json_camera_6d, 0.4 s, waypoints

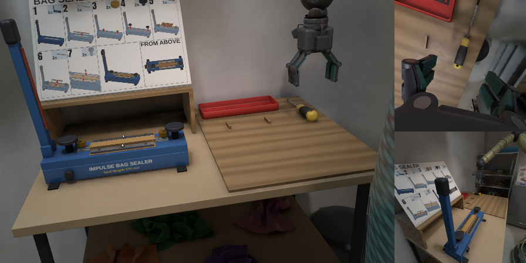R 329 -146 1051, 7 92 40, 98 -13 12, 100. Base. Camera 435, -7 -92 -40
{"arm": {"position": [0.329, -0.146, 1.051], "rotation": [-0.166, -0.380, 0.910, 0.984, -0.131, 0.125], "gripper": 0.100}, "base": [0.000, 0.000, 0.000]}

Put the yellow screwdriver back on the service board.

{"arm": {"position": [0.331, -0.174, 1.020], "rotation": [-0.165, -0.378, 0.911, 0.984, -0.129, 0.125], "gripper": 0.100}, "base": [0.000, 0.000, 0.000]}
